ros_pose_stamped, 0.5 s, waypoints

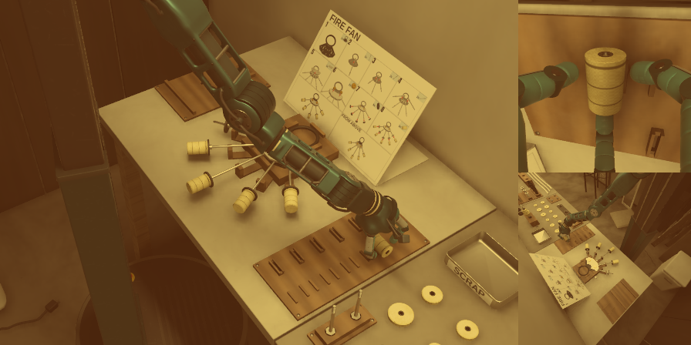R 521 -278 33, 20 6 -98, -96 21 -18, 52, tips 0 -35 152, 30 17 153, -29 17 152. Base. Camera -49 -1200 1324, 20 67 -71, 96 -27 1
pose: {position: {x: 0.5210, y: -0.2777, z: 0.0329}, orientation: {x: -0.629, y: 0.771, z: -0.039, w: 0.097}}
gripper: {position: 0.0524}
thumb: {thumb_x: 0.0000, thumb_y: -0.0347, thumb_z: 0.1521}
index: {index_x: 0.0301, index_y: 0.0174, index_z: 0.1527}
middle: {middle_x: -0.0295, middle_y: 0.0170, middle_z: 0.1525}
base: {forward: 0.0000, left: 0.0000, turn_left: 0.000}

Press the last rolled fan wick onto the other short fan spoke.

pose: {position: {x: 0.5211, y: -0.2776, z: 0.0301}, orientation: {x: -0.629, y: 0.770, z: -0.039, w: 0.098}}
gripper: {position: 0.0448}
thumb: {thumb_x: 0.0000, thumb_y: -0.0307, thumb_z: 0.1521}
index: {index_x: 0.0249, index_y: 0.0143, index_z: 0.1526}
middle: {middle_x: -0.0255, middle_y: 0.0150, middle_z: 0.1525}
base: {forward: -0.0001, left: 0.0000, turn_left: 0.000}
